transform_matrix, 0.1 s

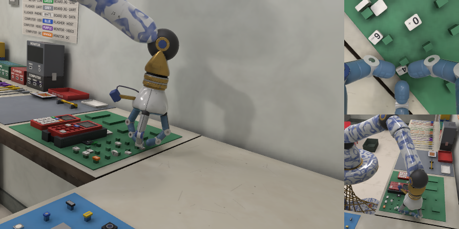R 482 -312 864, -8 5 -100, 93 35 -6, 18, tips 0 -17 133, 15 8 133, -14 9 132. Base. Camera -83 -678 1122, 86 45 -24, 49 -86 13
matrix: -0.345 0.935 -0.083 0.482 0.935 0.350 0.055 -0.312 0.080 -0.059 -0.995 0.864; gripper: 0.018; thumb: 0.000 -0.017 0.133; index: 0.015 0.008 0.133; middle: -0.014 0.009 0.132
base: 0.000 0.000 0.000

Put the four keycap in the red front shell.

matrix: -0.344 0.935 -0.089 0.482 0.934 0.350 0.064 -0.312 0.091 -0.062 -0.994 0.858; thumb: 0.000 -0.018 0.133; index: 0.016 0.008 0.133
